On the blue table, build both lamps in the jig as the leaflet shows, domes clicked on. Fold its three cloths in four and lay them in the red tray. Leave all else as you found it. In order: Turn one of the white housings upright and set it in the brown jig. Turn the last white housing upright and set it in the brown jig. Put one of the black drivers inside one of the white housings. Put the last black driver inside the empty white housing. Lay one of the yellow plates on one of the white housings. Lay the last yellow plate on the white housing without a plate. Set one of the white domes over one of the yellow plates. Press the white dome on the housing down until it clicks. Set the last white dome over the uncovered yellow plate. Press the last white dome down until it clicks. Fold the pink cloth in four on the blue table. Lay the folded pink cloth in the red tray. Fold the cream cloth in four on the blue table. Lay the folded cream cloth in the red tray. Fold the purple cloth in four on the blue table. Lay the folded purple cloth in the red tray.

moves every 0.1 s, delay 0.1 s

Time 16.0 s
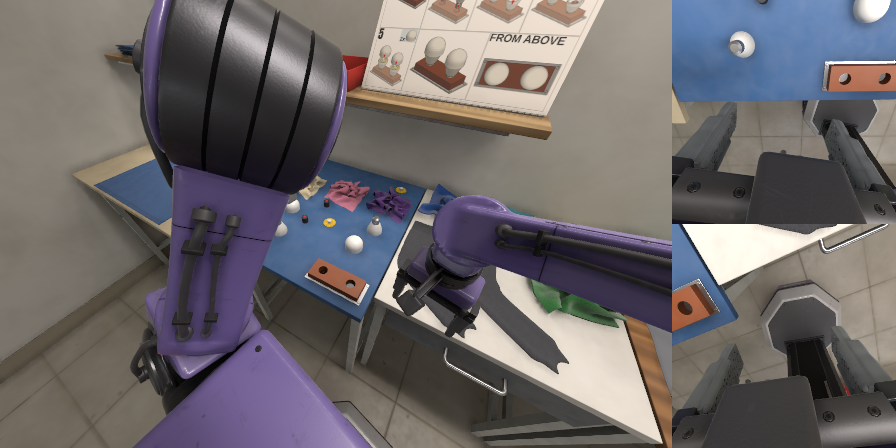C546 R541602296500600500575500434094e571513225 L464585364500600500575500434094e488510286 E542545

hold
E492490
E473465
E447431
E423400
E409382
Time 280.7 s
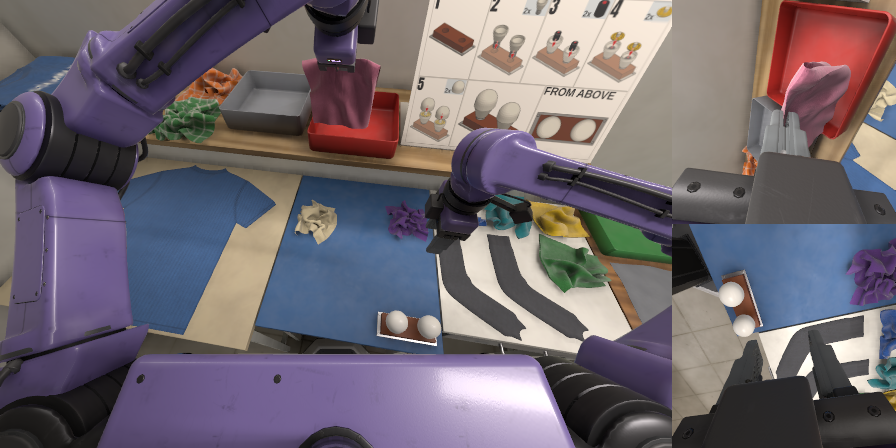C558 R553606309500600500519500598050e626557270 L506542363509569572490573432003e429543304 E500557

L519507543506501499500e524514507
L516510543506501499500e521514506
L512513541506501499500e517513505
L508514536505501499500e515511505
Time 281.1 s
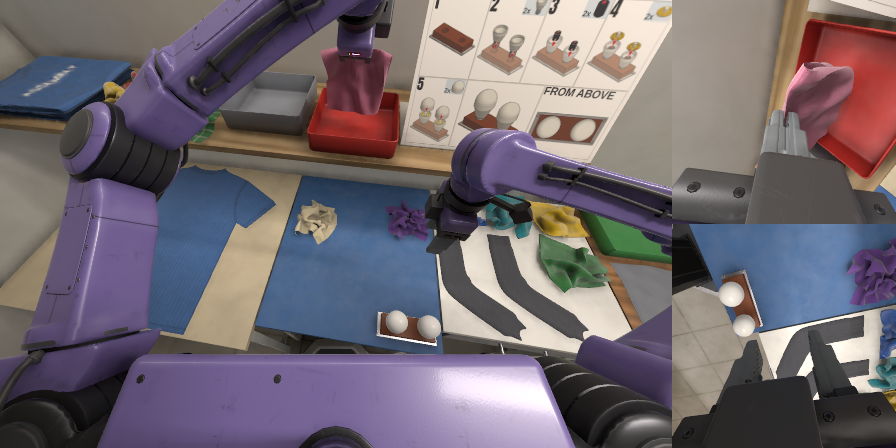C558 R553606309500600500519500598050e626557270 L512545378511564576490577437003e438548307 E500557

L505513528
L503510520503500499500
L501505512
hold
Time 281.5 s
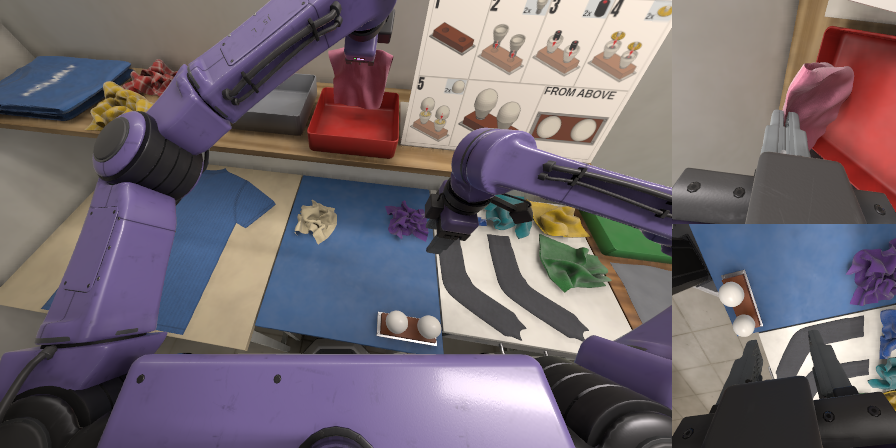C558 R553606309500600500519500598050e626557269 L514549388511561579491579440003e441550307 E500557

hold
hold
hold
hold
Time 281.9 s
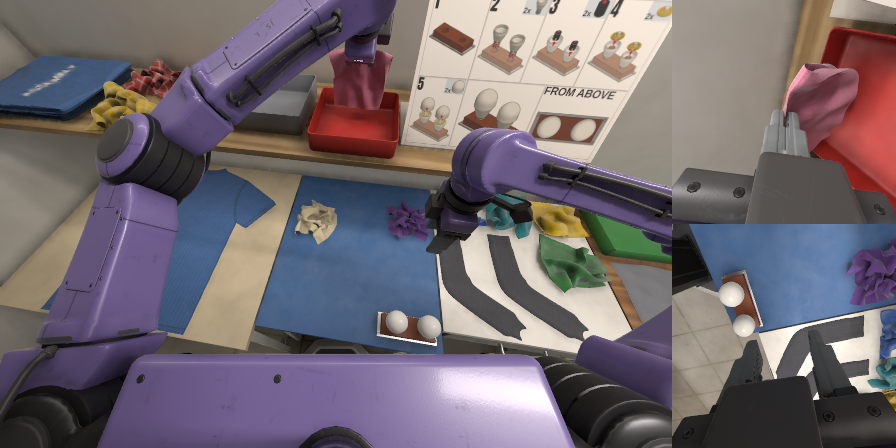C558 R553606309500600500519500598050e626557270 L514549388512560579491580441003e441550307 E500557

hold
L501501502
L501503505
L502507510501500500500
L502510513
L502514512
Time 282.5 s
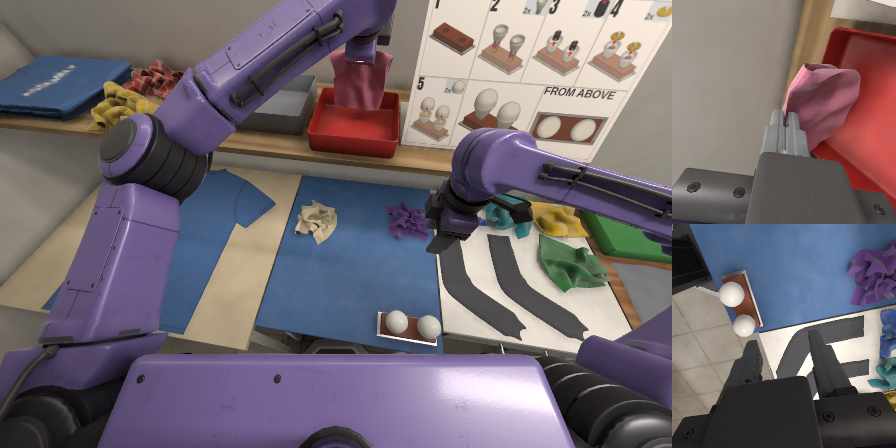C558 R553606309500600500519500598050e626557270 L515551391512560579491580441003e442551308 E500557

L501516508500500500500
L500517498498500500500e497510503
L498518489496500501500
L497518482493500501500
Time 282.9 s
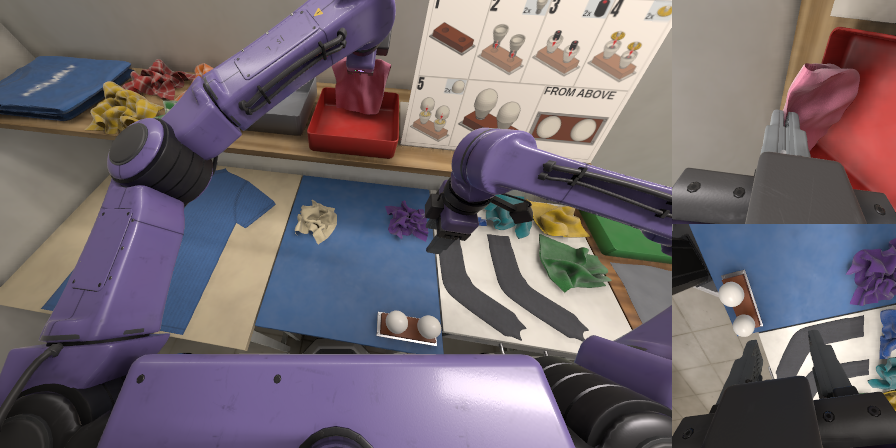C558 R553606309500600500519500598050e626557269 L515556392512561579491580440003e442554308 E500557

L496517480491500502500
R500500500 L496517479490500502500
L496518480490500502500
L497518481491500501500e494505501
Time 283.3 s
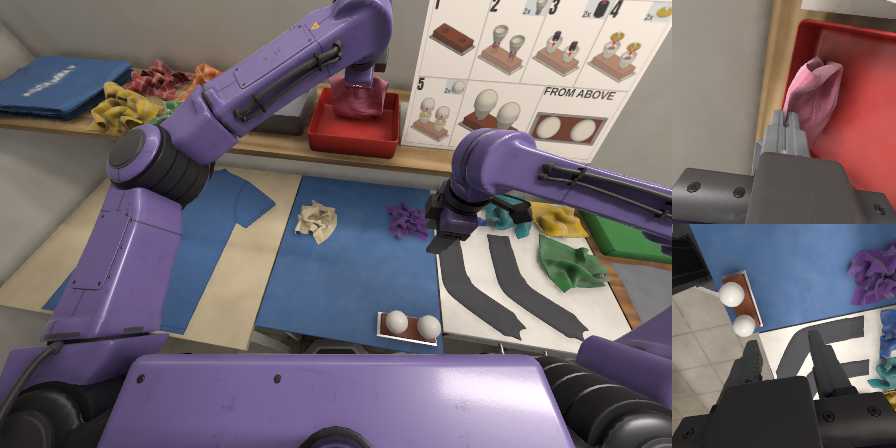C558 R553607309500600500519500598050e626557270 L514563386510568572490573432003e439555309 E500557

L498518483491500501500e496507501
L498518484490500501500e498507501
L498518484490500502500e497505500
L497519484490500502500e499503501
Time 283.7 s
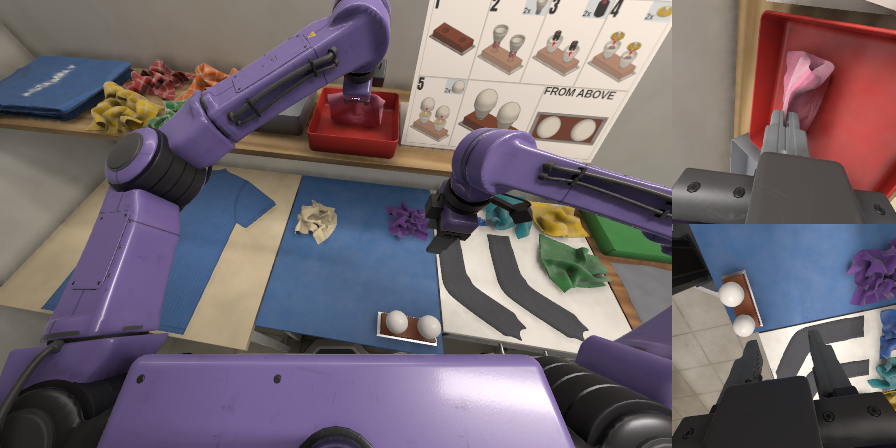C558 R553606309500600500519500598050e626557270 L513569379510576564489565425003e438557309 E500557

L497519485491500502500e498504501
L498520486491500501500e498505501
L498520487491500501500e499505501
L498519489491500501500e500505501
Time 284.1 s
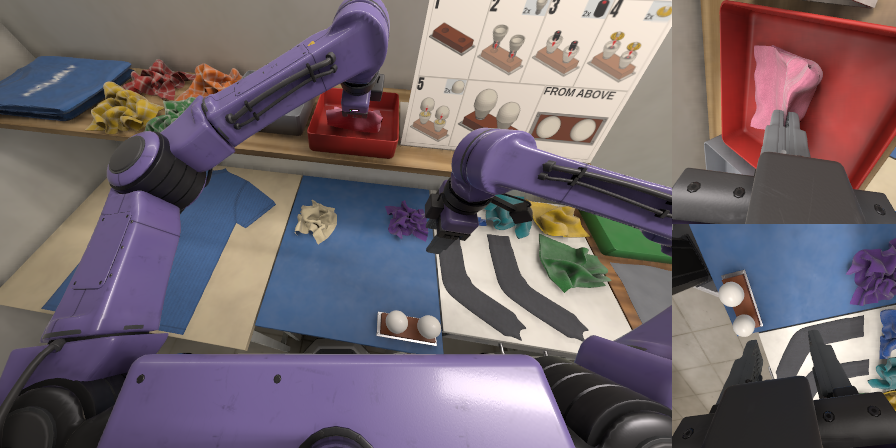C558 R553606309500600500519500598050e626557270 L512576374508583555488556418003e437558309 E500557

L498516490492500502500
L499512492494500501500
L499509494496500501500
L499505497
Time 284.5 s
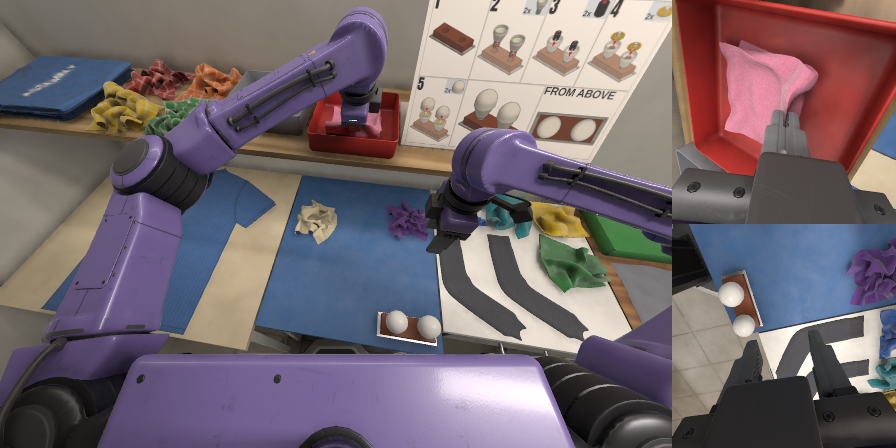C558 R553606309500600500519500598050e626557270 L512581371507588548487548413003e436559309 E500557

hold
L500501500
hold
hold
hold
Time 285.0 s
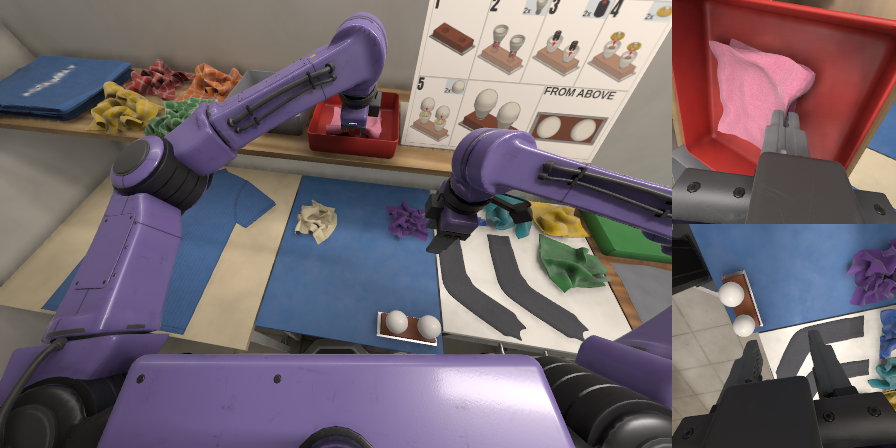C558 R553606309500600500519500598050e626557270 L512582371507588547487547413003e436560309 E500557

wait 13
L500501501499500500513
L500500503
L501499504500500500514
L501497504
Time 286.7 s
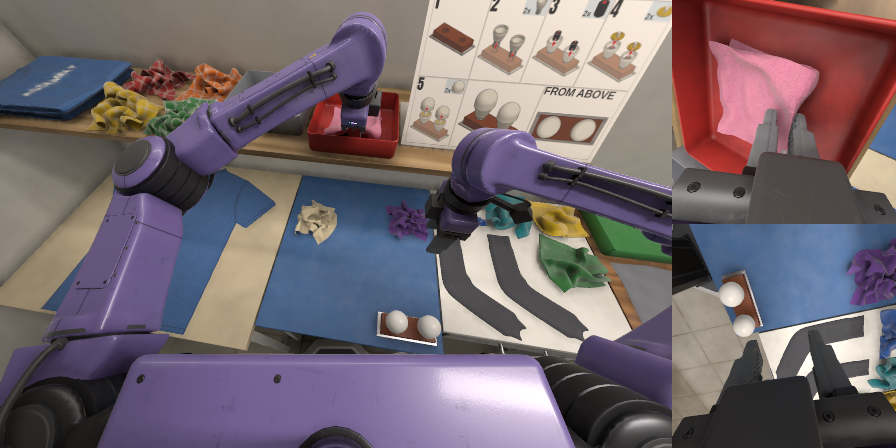C558 R553606309500600500519500598050e626557270 L512583371507589546487546412026e437559309 E500557

L500496502
L499492499
L499486496
L498478490e499489498
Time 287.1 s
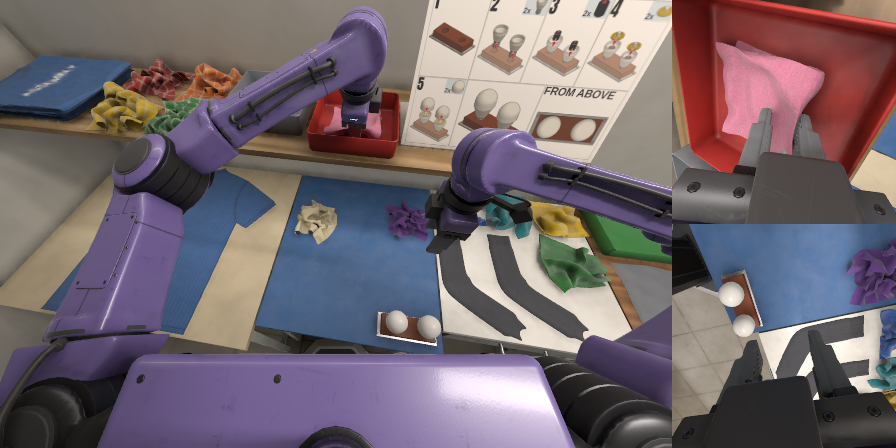C558 R553606309500600500519500598050e626557270 L512580371507588546487547413026e437558309 E500557

L498470485e498485497
L497464480e498481496
L497461479e498477494
L498472484
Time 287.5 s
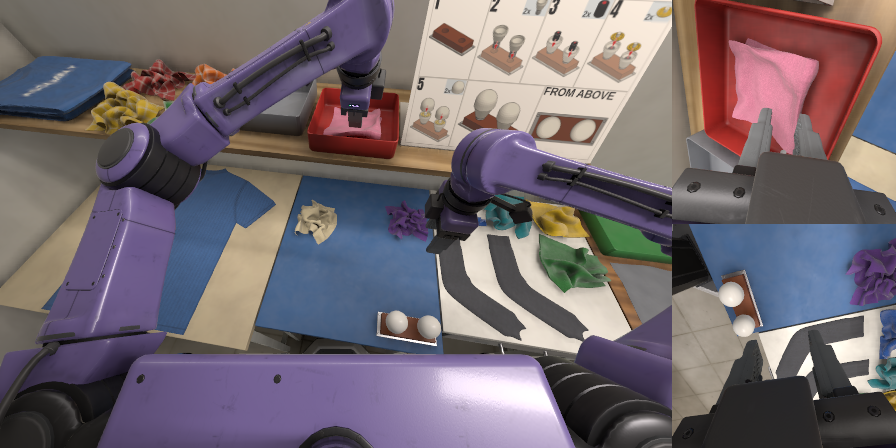C558 R553607309500600500519500598050e626557270 L511569365507588547487547413026e437552308 E500557

L499485492
hold
hold
hold
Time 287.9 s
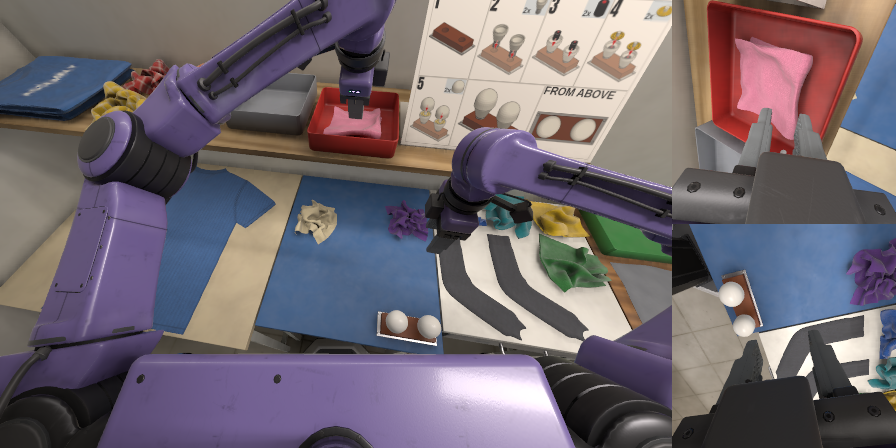C558 R553606309500600500519500598050e626557270 L511565364507588547487547413026e436549307 E500557

L491500500500500500519
L482499499
L468499499e472504499
L459498499e464506497
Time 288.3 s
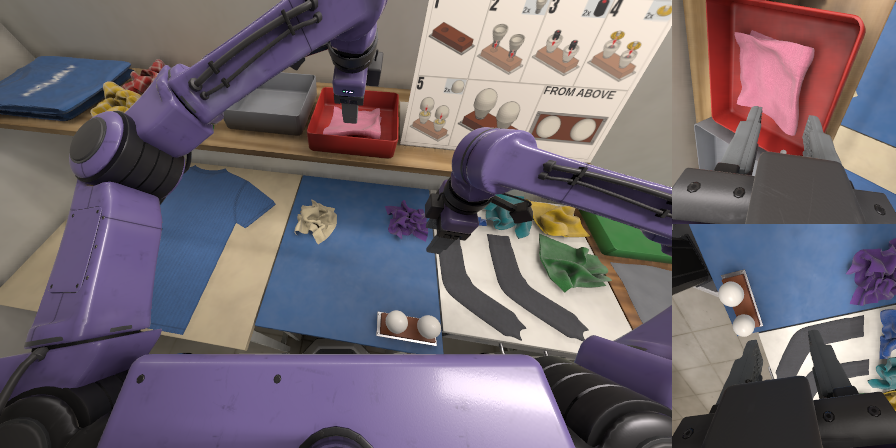C558 R553606309500600500519500598050e626557270 L507565363507588547487547413045e434549307 E500557

L453498500e462507496
L454499500e461506493
L461499500e469505493
L470499499e477504494
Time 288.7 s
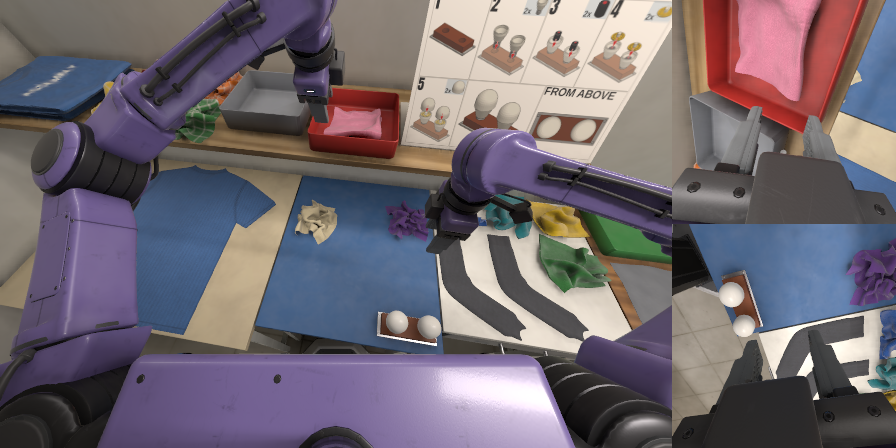C558 R553606309500600500519500598050e627557269 L492564363507588547487547413045e421552306 E500557

L483499499
hold
hold
hold
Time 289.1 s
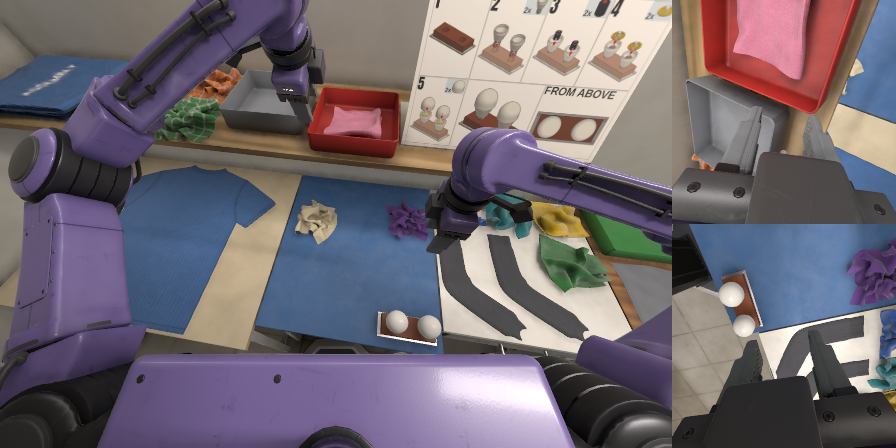C558 R553606309500600500519500598050e626557270 L486564363507588547487547413045e415553304 E500557

R494508501500503500497 L495500495498500500500
R488517502500505500500 L489500490497501500500
R479529504500509500497 L481500482496501501500
R472537505500512500500 L474500475494501501500
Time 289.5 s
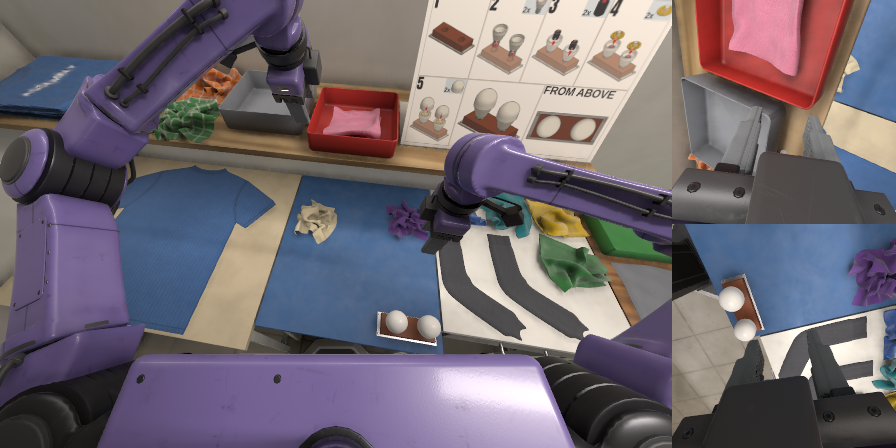C558 R549611310500600500524500597045e624557273 L483564360507589544486545412045e411552302 E500557

R468543506500514500497e481507533 L468500468492502502500
R468544506500514500500e478511533 L464500464491502501500e466496481
R473538505500512501497 L463503462490502502500e466498479
R480529504500509501500 L463508463489502502500e467501478
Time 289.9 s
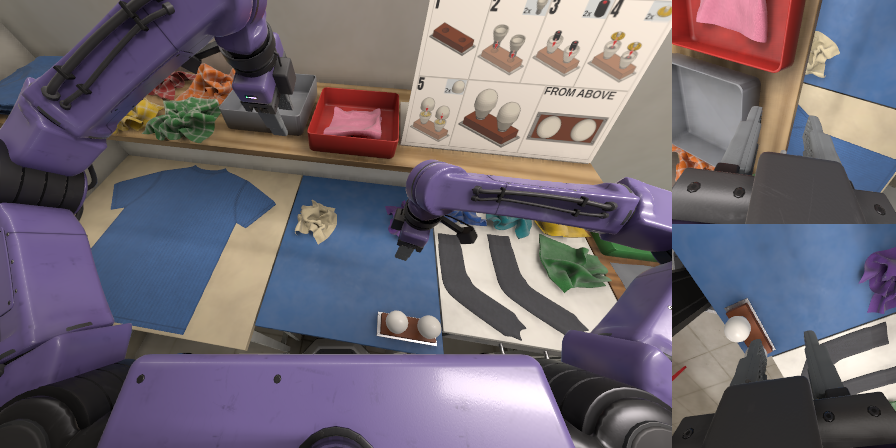C558 R539626312501600499540500592039e617560285 L471564348506593536484536408045e400551296 E500557

R488516502501506501497 L466518466488502502500
R495507501 L469527470488501502500
L471536473487500503500
L472539475487500503500
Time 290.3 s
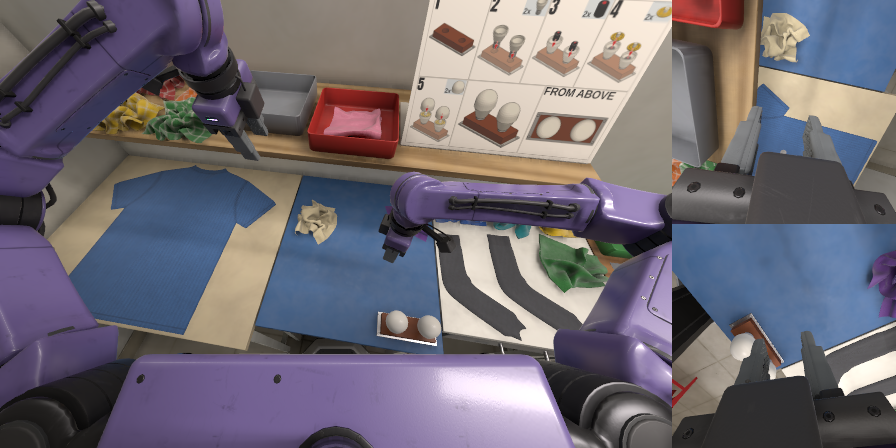C558 R536630313500600500544500590036e615562288 L460572337505597523481523405045e390553289 E500557

L474539478488500503500e480516484
L477534481489500502500e483516486
L482527485492500502500e489512490
L487519489494500501500e492508492
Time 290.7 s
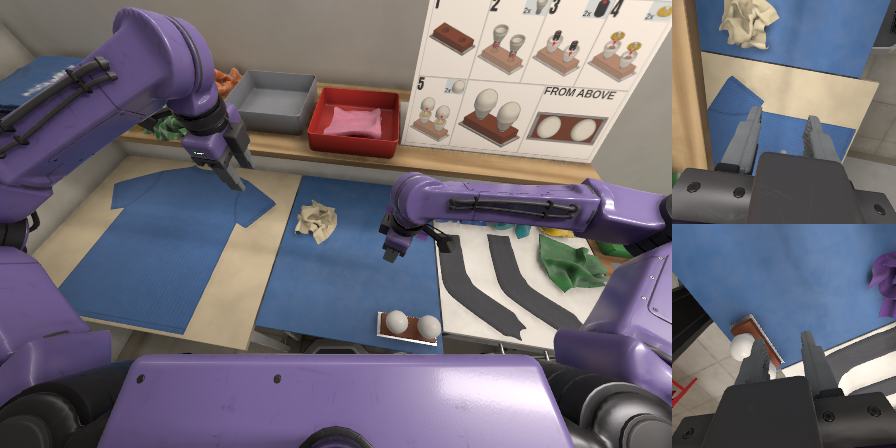C558 R536630313500600500544500590036e615562287 L452585330502600510481510402045e384559283 E500557

L494511493496500501500e496504496
Le499501499
hold
hold
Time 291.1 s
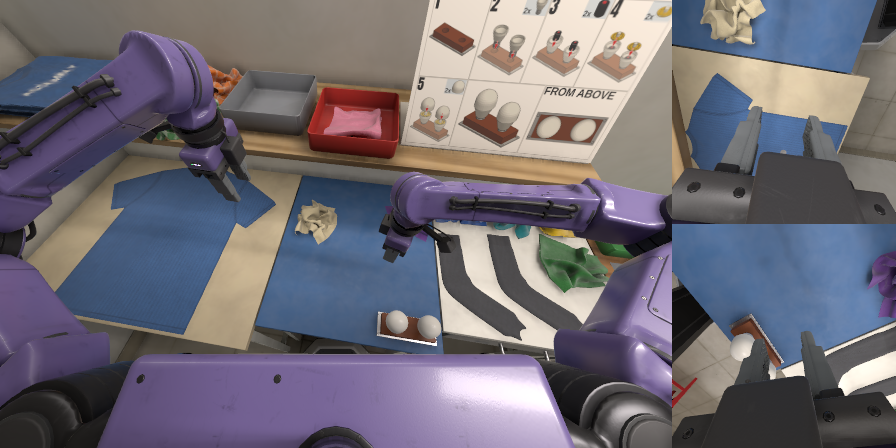C558 R536630313500600500544500590036e615562287 L450588329501600506481506402045e382560282 E500557

hold
L499500500
R500505500e500505500 L499505500e500506500
R500513500e500513500 L500513500e500514500
R500523500e499522501 L500523500e500523500
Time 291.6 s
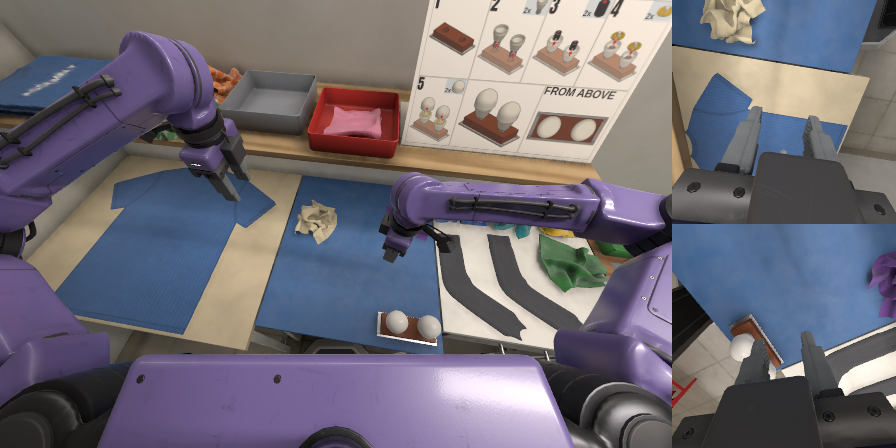C558 R536631313500600500544500590036e615561288 L450588329501600506481506402045e382559282 E500557

R500529500e499527501 L500529501e499527500
R500529500e499526501 L500529501e499527499
R500528500e500526501 L500528500e499527499
R500524500e500524500 L500524499e500524500
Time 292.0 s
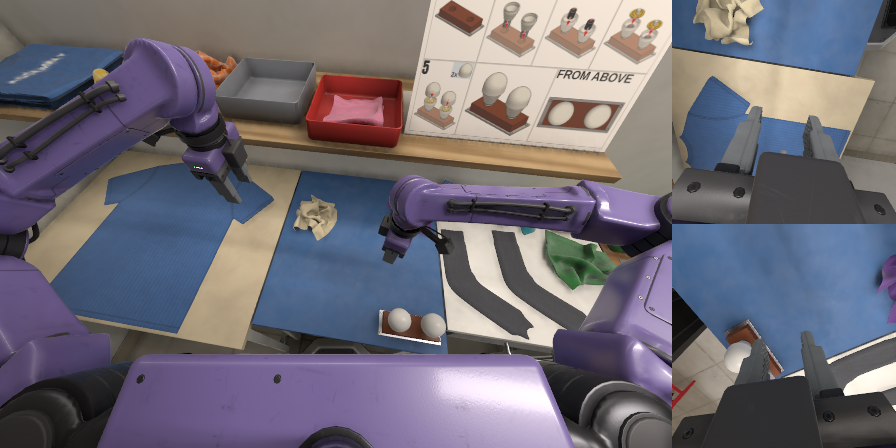C558 R536632313500600500544500590036e615562288 L450589329501600506481506402045e382561282 E500557

R500521500e500522500 L500520499e500522500
R500514500e500518499 L500513500e501517500
hold
hold
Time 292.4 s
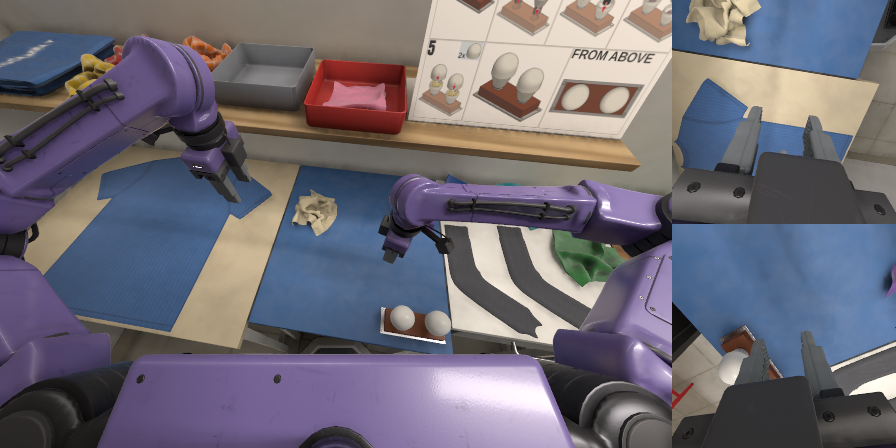C558 R536630313500600500544500590036e615562287 L450587329501600506481506402045e382560282 E500557

hold
hold
hold
L500502500
R496504503500501500500 L499507500
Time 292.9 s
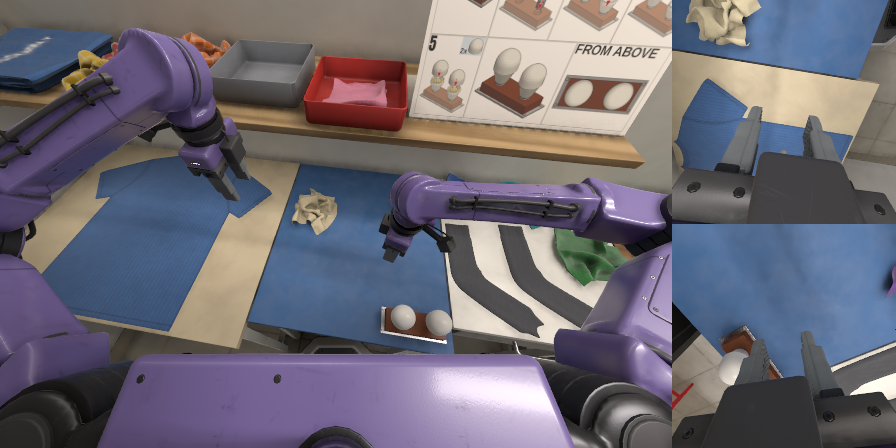C558 R536630313500600500544500590036e615562288 L450587329501600506481506402045e382560282 E500557

R490508506500503500500 L497514500
R482514510500507500500 L493525500499500500500
R476519514500509500500 L490536501
R470525519500512500500 L488545501498500500500
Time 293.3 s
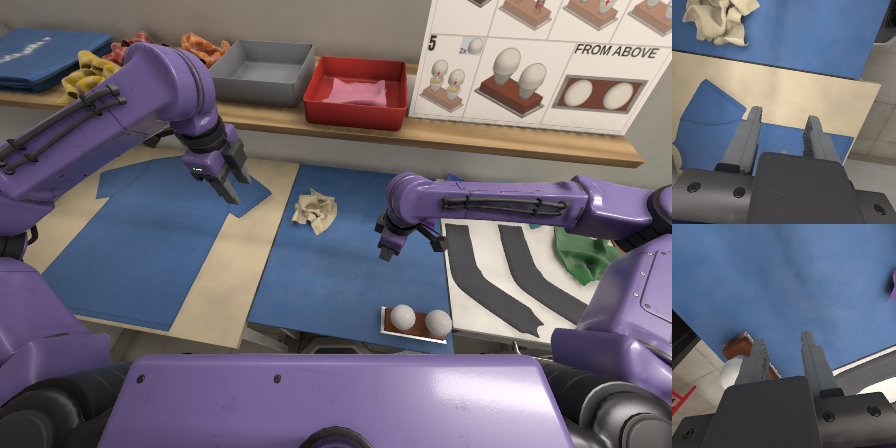C558 R533633315500600500547500588036e611562291 L449591329501600506481506402045e381562281 E500557

R466528522500513500500e464513528 L487551501498500500500e491526492
R464530523500514500500e460516528 L487554501497500501500e492526491
R463531523500514500500e461516525 L486555501e493525490
R463531524501515501500e459517523 L486555502498500501500e494522490
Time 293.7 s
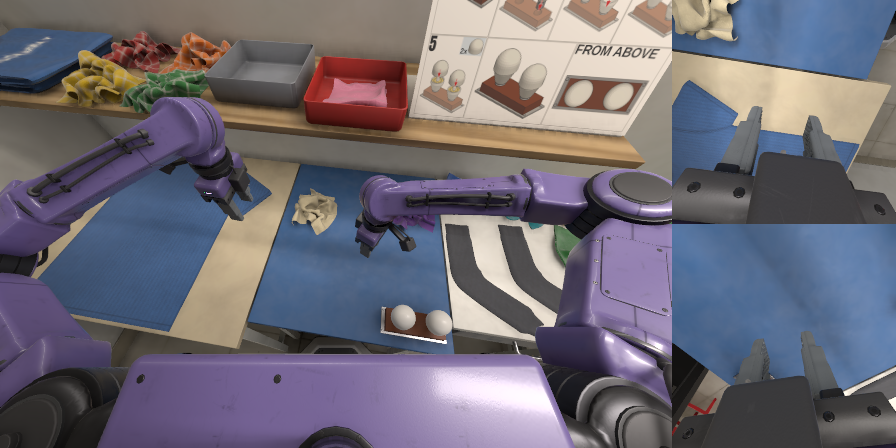C558 R520643323501600499562500579036e596567302 L444611329500600502481503402045e378572277 E500557

R463531524501515501500e459518519 L486554504498500500496e495522490
R463529525501514501500e458519516 L486553508e498521493
R463527526500514500500e457519513 L486552513499500500496e500520496
R464522531500512500500e456519510 L485552517
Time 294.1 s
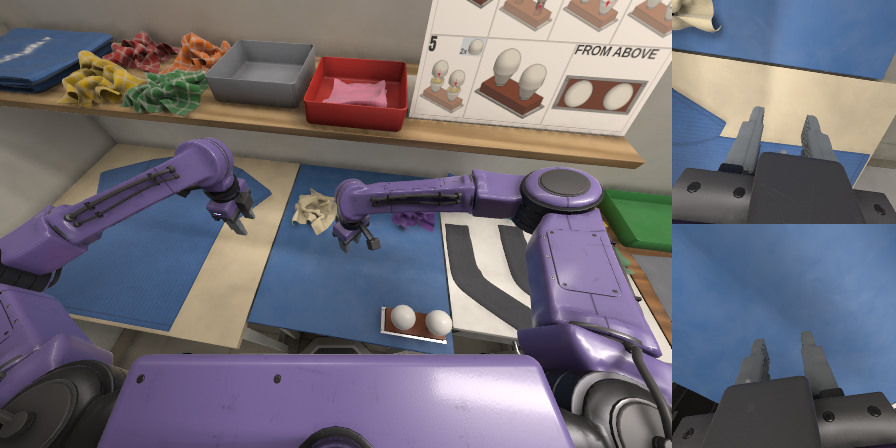C558 R507654331501600499574500567036e581573308 L439630331500600500481500402037e377580275 E500557

R464517535501511500500 L486550519501500500497
R464514538501510501500 L486546519501500500500
R465513538501510501500 L489541517
R468513535501508501500 L491532514
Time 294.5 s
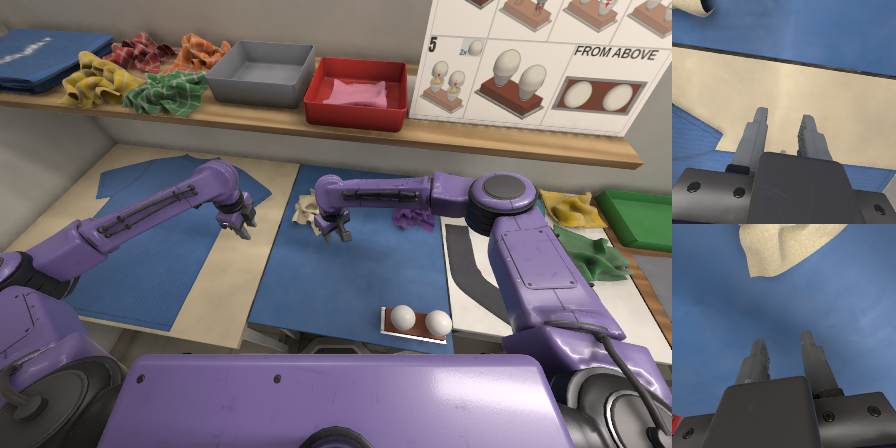C558 R496660341501600499582500557036e568578310 L435646337500600500481500402034e378585275 E500557

R473512530501507501500 L494523510e504511502
R481513522 L496512506
R489512514501503501500
R495509507
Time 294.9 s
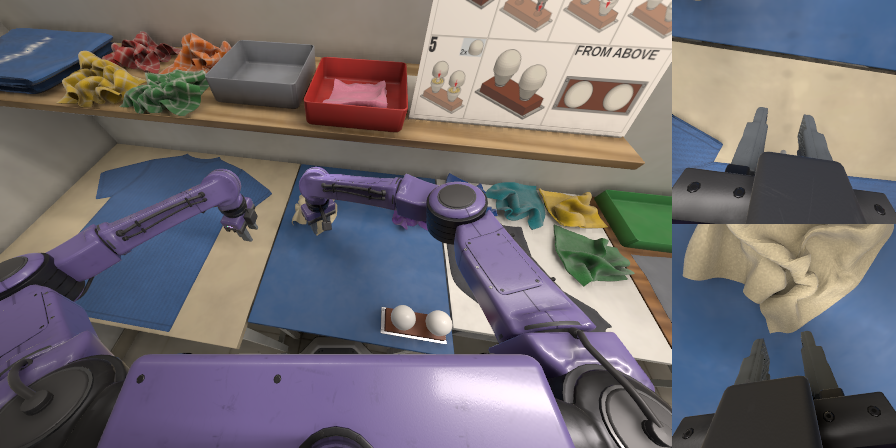C558 R486665353500600499587500549036e551584309 L432656341500600500481500402034e380588276 E500557

hold
hold
hold
R500505502501500499500
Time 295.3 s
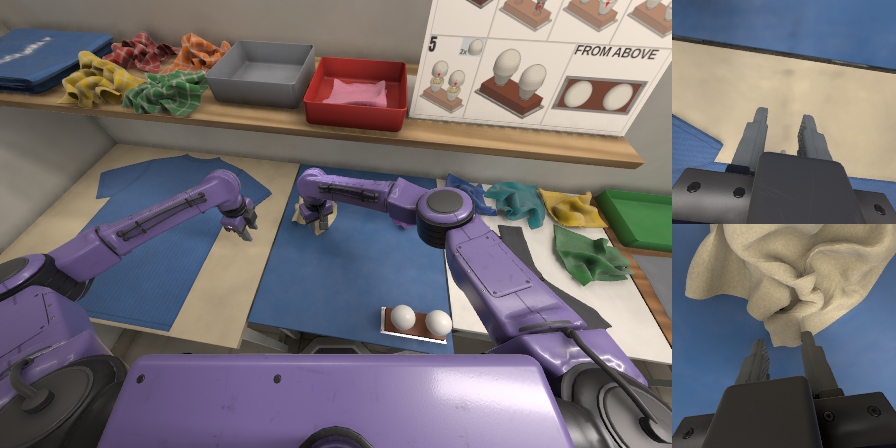C558 R485667354500600500587500549036e550585308 L432656341500600500481500402034e380588276 E500557

R500511503501500498500
R500514502501500498500e492511496
R500512502
R500509500
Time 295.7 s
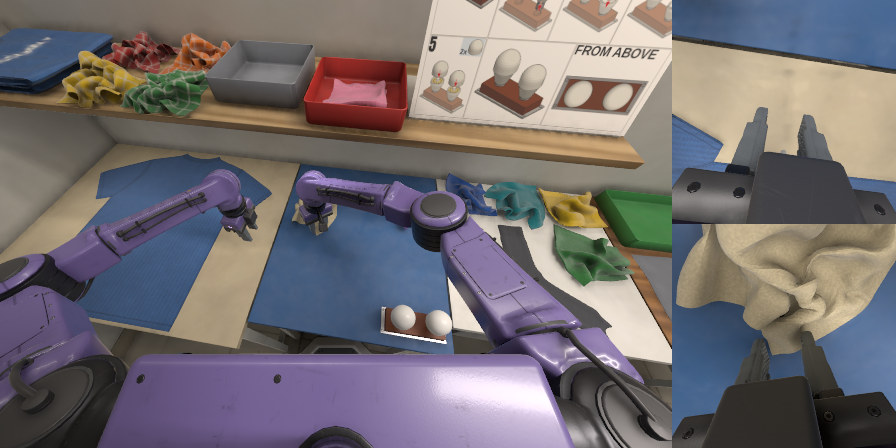C558 R485670355502600501587498549036e548586308 L432656341500600500481500402034e380588276 E500557

R500506500500500500497
R500505500
R500504500500500500497
R501503501
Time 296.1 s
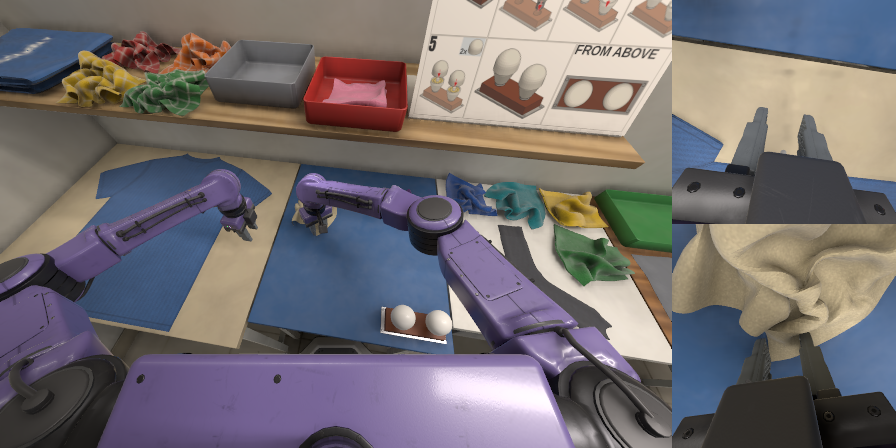C558 R484673355502600500587498549030e546589307 L432655341500600500481500402034e380588276 E500557

R502503501501500500496
R503503502
R504503502500500500496
R505503502
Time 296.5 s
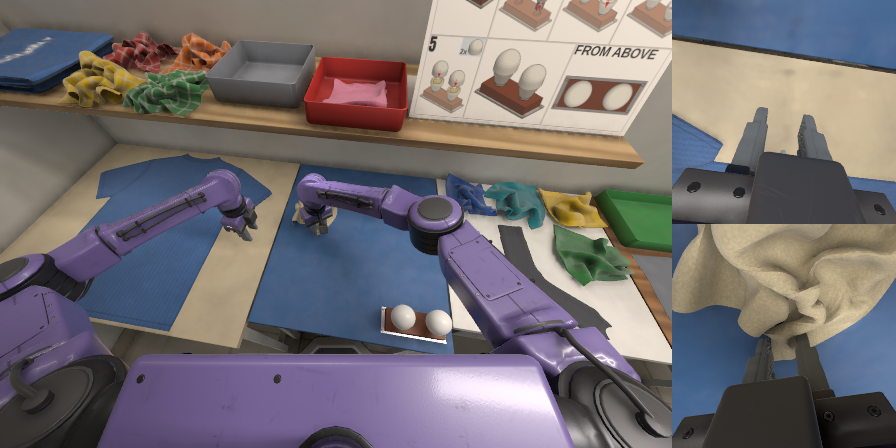C558 R485673355501600501587498549022e547588307 L432656341500600500481500402034e380588276 E500557

R505503502
hold
hold
hold
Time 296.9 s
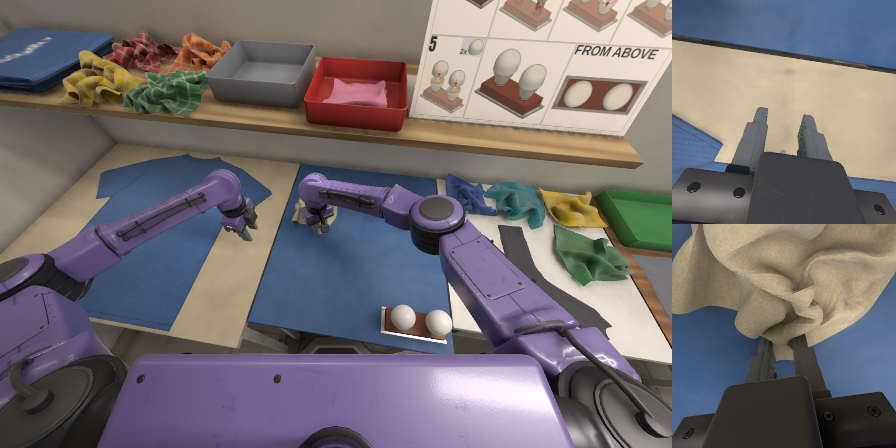C558 R486673356501600500587499549022e548589307 L432656341500600500481500402034e380588276 E500557

R503503502500500499497
R504503502
R505503502500500499497
R505503502
R505503503501500500497
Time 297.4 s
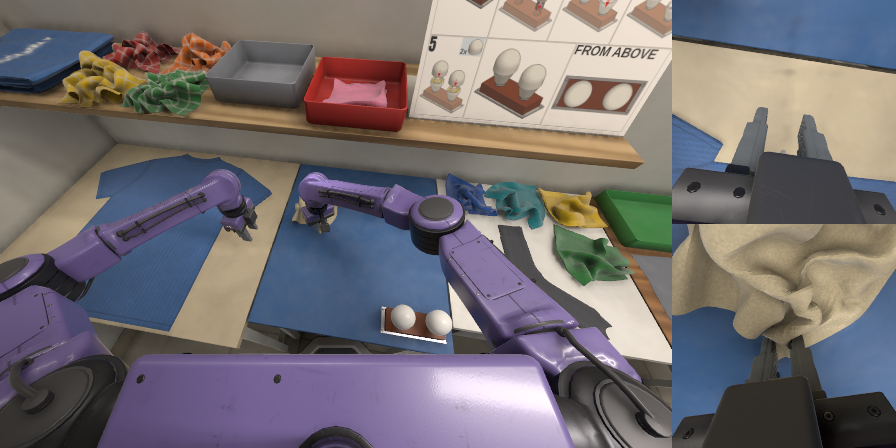C558 R486673356501600500587499549017e548588307 L432655341500600500481500402034e380588276 E500557

R505503503
R505503503500500500497
R505503502500500499500
R504503502500500499497
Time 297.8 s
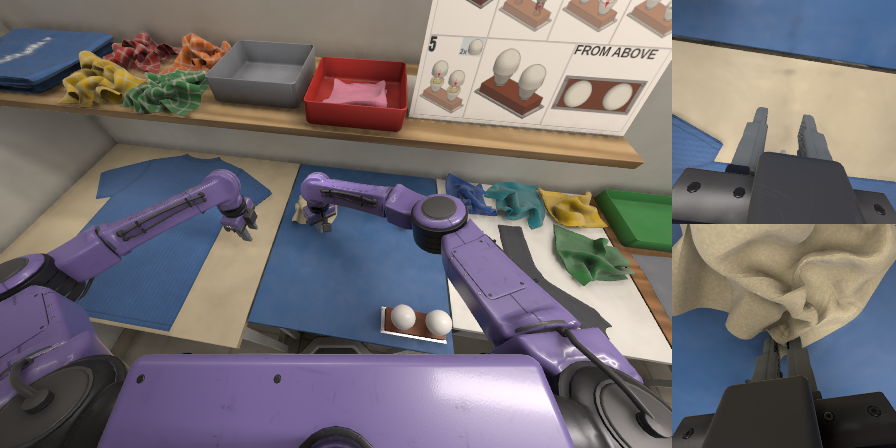C558 R487673357501600501587499549012e549588308 L432655341500600500481500402034e380588276 E500557

R503503501
R502503501500500500497
hold
R501503500500500500497
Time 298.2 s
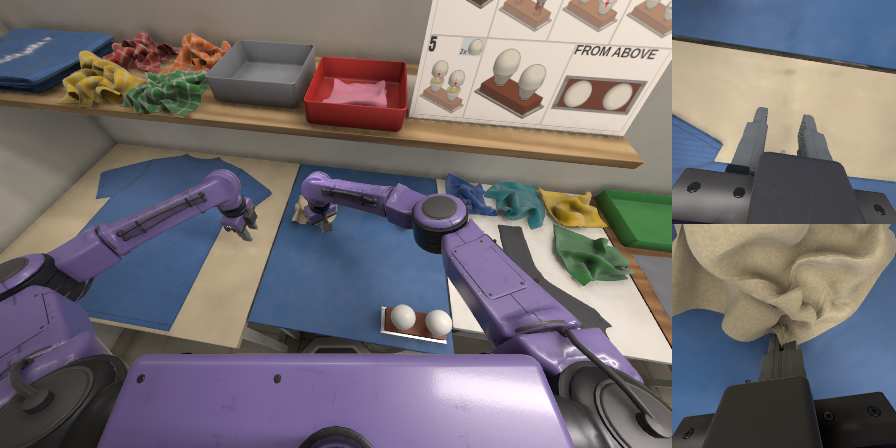C558 R488673357501600501587498549003e549588308 L432655341500600500481500402034e380588276 E500557

hold
hold
R502499498499500500507
R503495496
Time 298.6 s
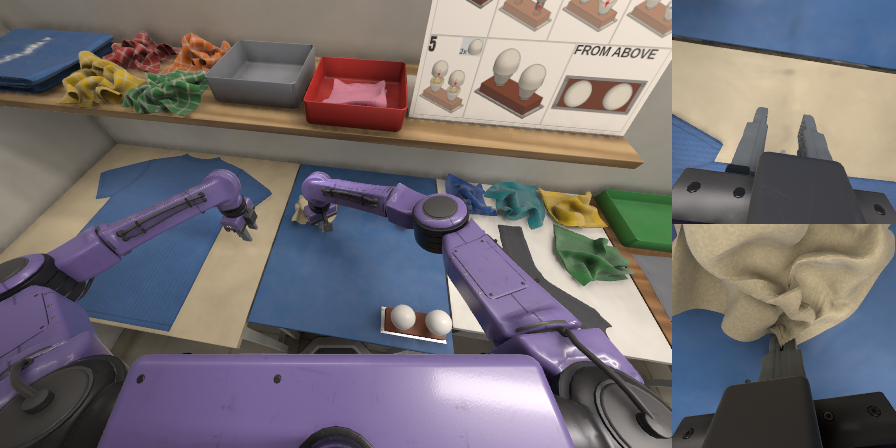C558 R488673357501600501587498549002e549588308 L432655341500600500481500402034e380588276 E500557

R506491492499498501500
R509488487499496501500
R514490480499493501500e530491505
R518493474499490500500e535492503
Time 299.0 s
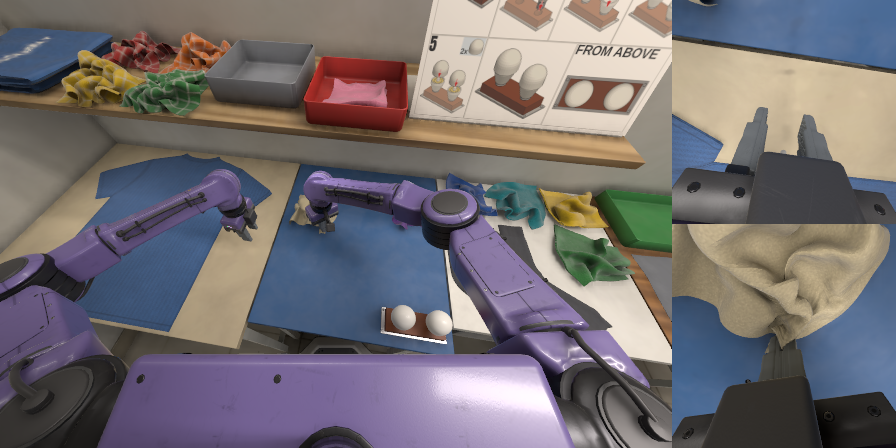C558 R490670354500600501586499550002e554585309 L432656341500600500481500402034e380588276 E500557

R520495471500489500500e536493502
R521496469500488500500e534491501
R519496469499489500500e531492499
R518497468499490499500e527492498
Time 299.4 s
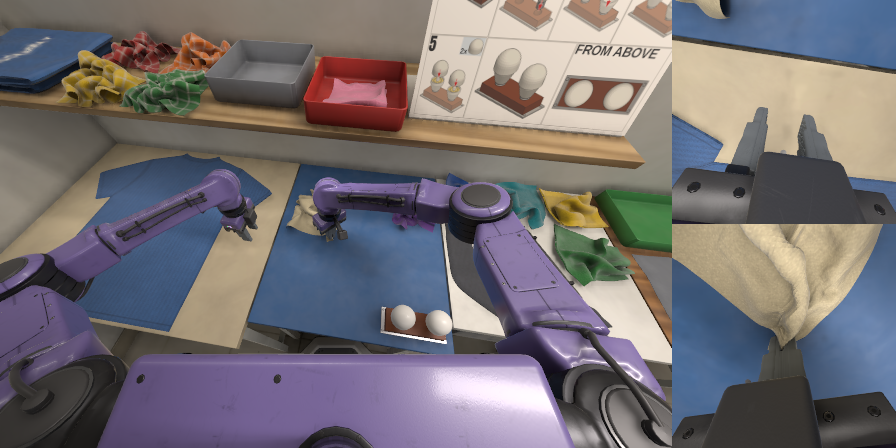C558 R497668344500600501578499562002e569581310 L432655341500600500481500402034e380588276 E500557

R517499467499491499500e525495497
R516500467500492500500
R515501466499492500500
R515501467499492500500
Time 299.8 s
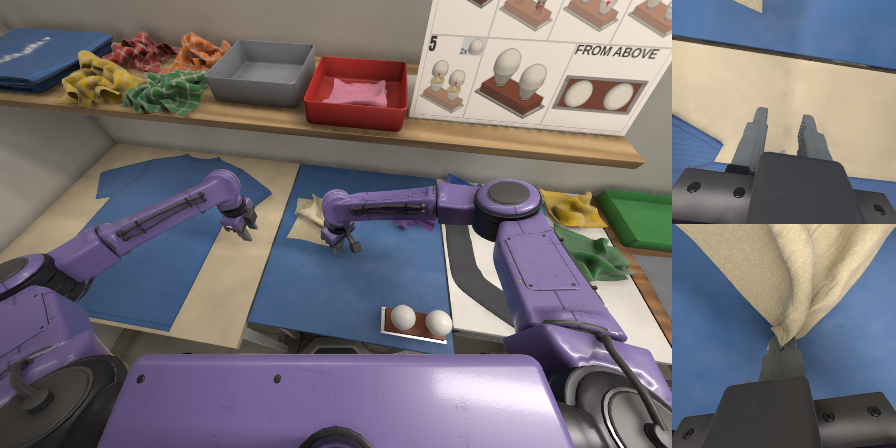C558 R502667334500600501572499570002e576580309 L432655341500600500481500402034e380588276 E500557

R514501469499493500500e519498495
R512501473500494500500e517500495
R509500478500495500500
R507500484500496499500
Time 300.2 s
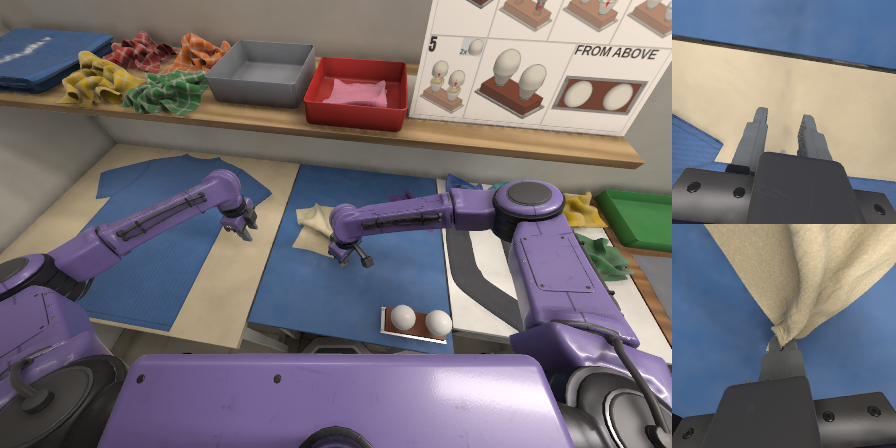C558 R508668322500600500565500576002e584579307 L432656341500600500481500402034e380588276 E500557

R504500491
hold
hold
hold
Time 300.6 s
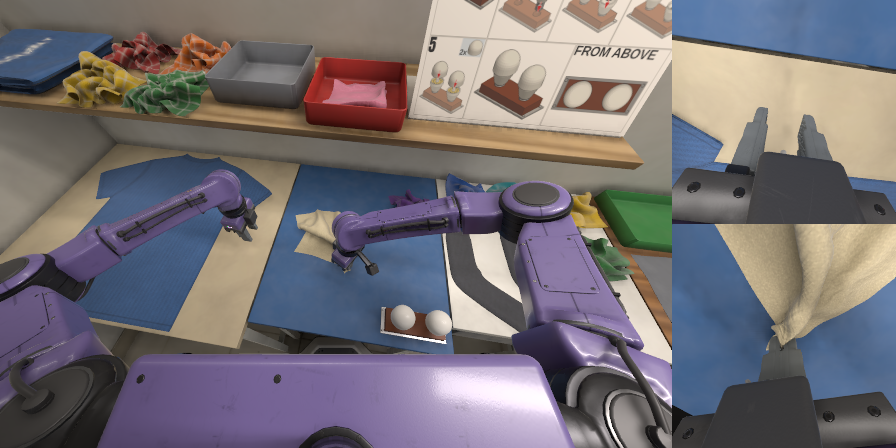C558 R509668319501600500563499578002e585579307 L432656341500600500481500402034e380588276 E500557

hold
hold
L508501499
L517503498
L530506496
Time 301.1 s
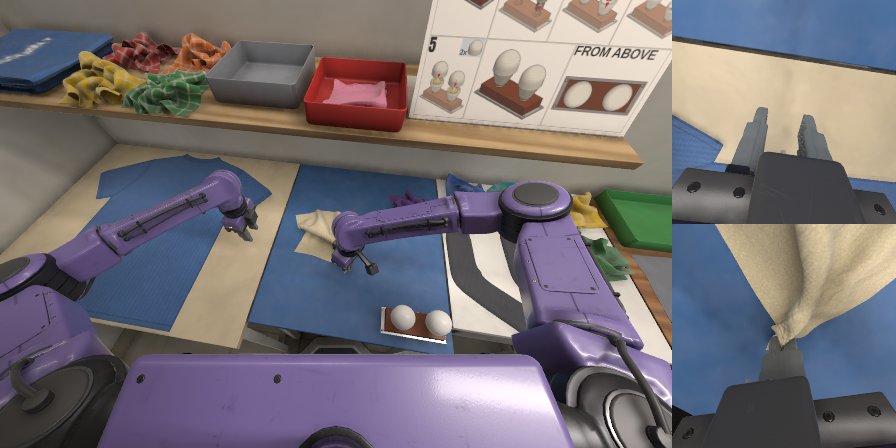C558 R509668319501600500563499578002e585579307 L434656341500600500481500402034e381589277 E500557

L539507495e515509517
L545508494e519512519
L546508494e521513520
L545509494e523511520
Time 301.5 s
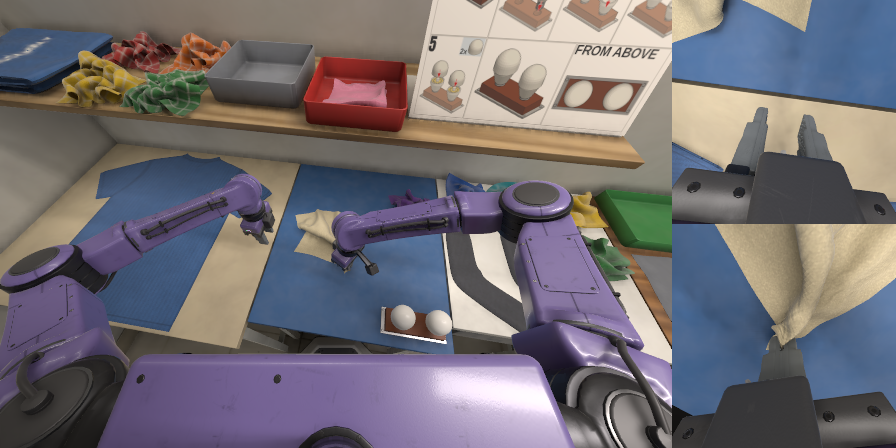C558 R509668319501600500563499578002e584579307 L448659339500600500481500402034e386592283 E500557

L545510494e524511520
L544513494e526512519
L541516494e525513516
L533518495e522512512
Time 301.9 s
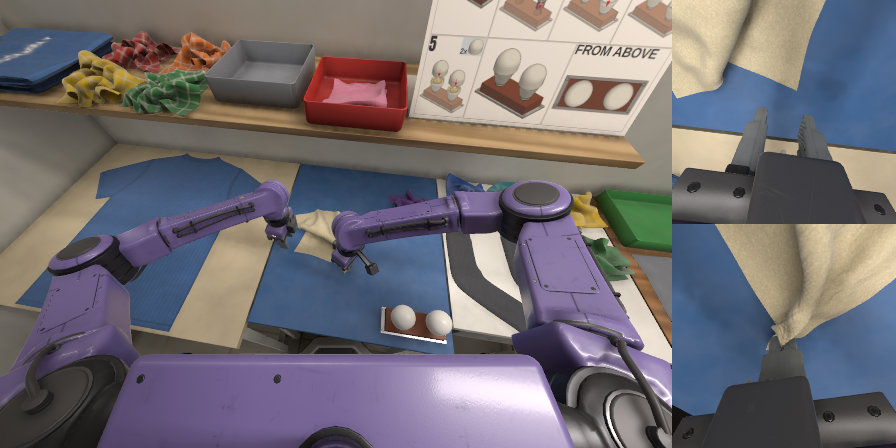C558 R509668319501600500563499578002e584578307 L464663337500600500481500402034e395596290 E500557

L524516496e517511508
L513510498
L505504499
hold
